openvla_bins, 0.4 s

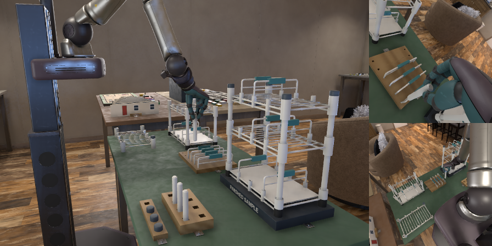R 44 -29 1159, 1 97 23, 72 -17 67, 7, tips 15 35 124, 24 60 126, 6 55 125, -10 43 56, -22 42 51. Base. Camera 481, -1 -97 -23

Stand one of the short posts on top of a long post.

144 93 194 127 106 121 0 128 128 128 128 128 128 128 128 128 128 128 128 128 128 128 128 128 128
